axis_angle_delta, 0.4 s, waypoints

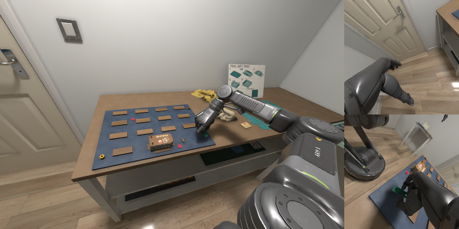R 355 -465 46, 0 0 -100, 1 100 0, 5, tips 17 33 106, 18 62 107, 6 44 65, -10 42 58, -21 41 52. L 404 448 290, 0 0 -100, -100 0 0, 96, tips 15 12 123, 21 -106 124, 4 -106 125, -13 -107 122, -28 -104 102. Base. Head -38 30. Camera 150 -56 470, 59 -53 -61, -60 -79 10

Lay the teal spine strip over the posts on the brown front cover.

right position: 6.4 15.3 2.9; rotation: 0.00 0.00 -1.00 12.3; gripper: 0.0; thumb: 0.0 0.3 -0.1; index: 0.0 -0.2 -0.1; middle: 0.0 0.0 0.0; ring: 0.0 0.0 0.0; little: 0.1 -0.1 0.1
left position: 0.0 0.0 0.0
